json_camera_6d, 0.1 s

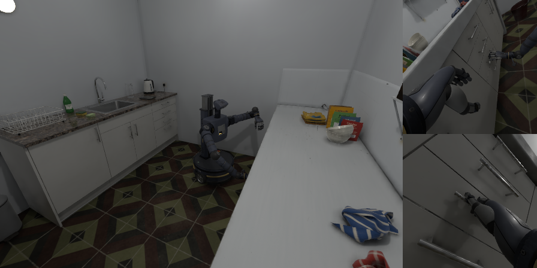R 571 438 1741, 82 53 -20, 35 -76 -54, 0, tips 65 96 80, 23 81 105, 5 84 111, -14 80 106, -24 37 55. L 620 -60 2006, 4 97 24, -16 -23 96, 60, tips 15 -9 124, 21 -84 125, 4 -85 125, -12 -85 122, -28 -87 110. Base. Camera 1525, -1 -91 -41
{"right": {"position": [0.571, 0.438, 1.741], "rotation": [0.441, -0.373, 0.816, 0.354, -0.763, -0.540], "gripper": 0.000, "thumb": [0.065, 0.096, 0.080], "index": [0.023, 0.081, 0.105], "middle": [0.005, 0.084, 0.111], "ring": [-0.014, 0.080, 0.106], "little": [-0.024, 0.037, 0.055]}, "left": {"position": [0.620, -0.060, 2.006], "rotation": [-0.986, 0.080, -0.147, -0.162, -0.233, 0.959], "gripper": 0.060, "thumb": [0.015, -0.009, 0.124], "index": [0.021, -0.084, 0.125], "middle": [0.004, -0.085, 0.125], "ring": [-0.012, -0.085, 0.122], "little": [-0.028, -0.087, 0.110]}, "base": [0.000, 0.000, 0.000]}

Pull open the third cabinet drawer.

{"right": {"position": [0.568, 0.438, 1.743], "rotation": [0.441, -0.373, 0.816, 0.353, -0.764, -0.540], "gripper": 0.000, "thumb": [0.064, 0.096, 0.080], "index": [0.023, 0.081, 0.105], "middle": [0.005, 0.085, 0.112], "ring": [-0.013, 0.079, 0.106], "little": [-0.024, 0.037, 0.055]}, "left": {"position": [0.620, -0.060, 2.006], "rotation": [-0.986, 0.080, -0.147, -0.162, -0.234, 0.959], "gripper": 0.060, "thumb": [0.015, -0.010, 0.124], "index": [0.021, -0.085, 0.125], "middle": [0.004, -0.085, 0.125], "ring": [-0.012, -0.085, 0.122], "little": [-0.028, -0.087, 0.110]}, "base": [0.000, 0.000, 0.000]}
